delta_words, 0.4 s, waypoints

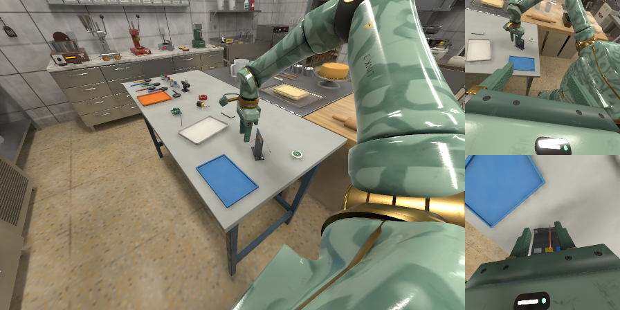R 48 360 524, -4 100 0, -24 -1 97, 48. L -285 22 151, 79 50 36, 43 -5 -90, 110. Camera 473, 0 67 75, 100 0 0

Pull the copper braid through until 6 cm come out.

R left 1 up 30 away 5 tipnear 4 cw 2 tipleft 15 open 8 L right 0
